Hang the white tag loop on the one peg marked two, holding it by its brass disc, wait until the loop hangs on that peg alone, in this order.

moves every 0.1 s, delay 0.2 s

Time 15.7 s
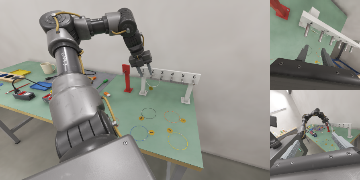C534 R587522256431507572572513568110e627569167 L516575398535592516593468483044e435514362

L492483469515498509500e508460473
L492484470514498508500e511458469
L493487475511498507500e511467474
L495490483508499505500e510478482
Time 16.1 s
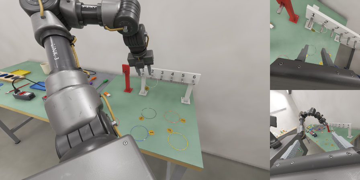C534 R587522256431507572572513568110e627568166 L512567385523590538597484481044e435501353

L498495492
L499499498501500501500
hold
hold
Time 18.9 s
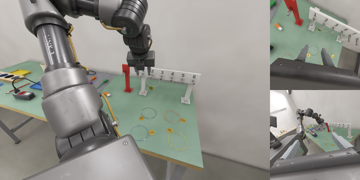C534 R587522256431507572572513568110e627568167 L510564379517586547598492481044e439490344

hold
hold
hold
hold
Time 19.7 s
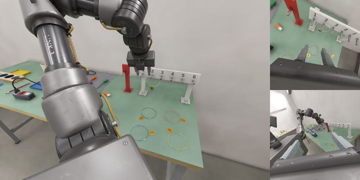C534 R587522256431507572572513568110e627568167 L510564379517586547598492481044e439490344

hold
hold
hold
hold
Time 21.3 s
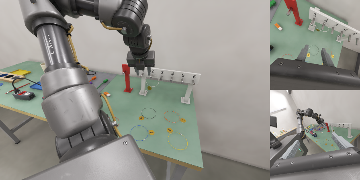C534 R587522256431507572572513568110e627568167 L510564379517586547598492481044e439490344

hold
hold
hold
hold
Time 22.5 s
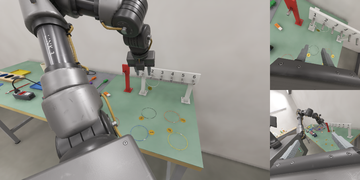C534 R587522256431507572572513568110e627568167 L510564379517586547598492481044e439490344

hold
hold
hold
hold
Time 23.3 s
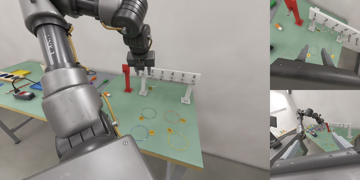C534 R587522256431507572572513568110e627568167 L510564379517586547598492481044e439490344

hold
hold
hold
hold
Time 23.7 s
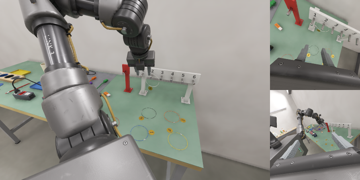C534 R587522256431507572572513568110e627568167 L510564379517586547598492481044e439490344

hold
hold
hold
hold
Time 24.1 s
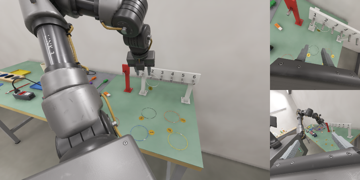C534 R587522256431507572572513568110e627568167 L510564379517586547598492481044e439490344

hold
hold
hold
hold
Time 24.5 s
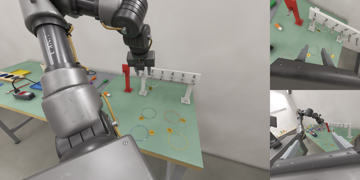C534 R587522256431507572572513568110e627568167 L510564379517586547598492481044e439490344

hold
hold
hold
hold
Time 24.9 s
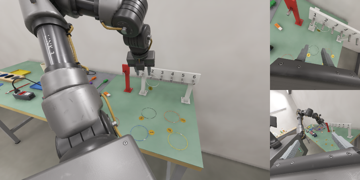C534 R587522256431507572572513568110e627568167 L510564379517586547598492481044e439490344

hold
hold
hold
hold
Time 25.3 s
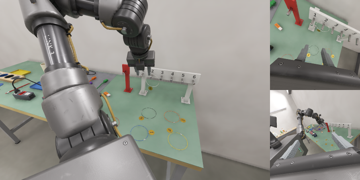C534 R587522256431507572572513568110e627568167 L510564379517586547598492481044e439490344

hold
hold
hold
hold
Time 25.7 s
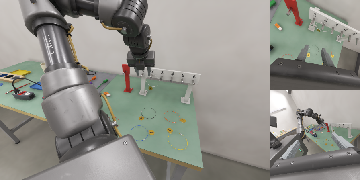C534 R587522256431507572572513568110e627568167 L510564379517586547598492481044e439490344

hold
hold
hold
hold
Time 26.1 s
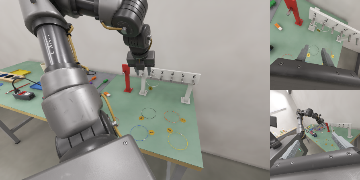C534 R587522256431507572572513568110e627568167 L510564379517586547598492481044e439490344

hold
hold
hold
hold
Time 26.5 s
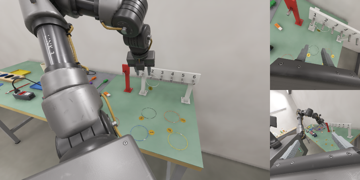C534 R587522256431507572572513568110e627568167 L510564379517586547598492481044e439490344

hold
hold
hold
hold
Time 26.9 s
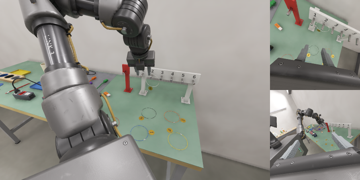C534 R587522256431507572572513568110e627568167 L510564379517586547598492481044e439490344

hold
hold
hold
hold
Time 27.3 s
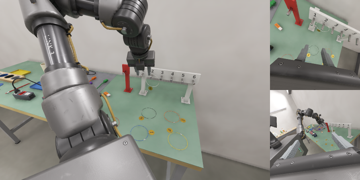C534 R587522256431507572572513568110e627568167 L510564379517586547598492481044e439490344

hold
hold
hold
hold
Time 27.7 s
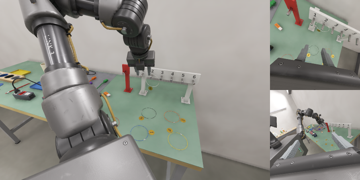C534 R587522256431507572572513568110e627568167 L510564379517586547598492481044e439490344

done
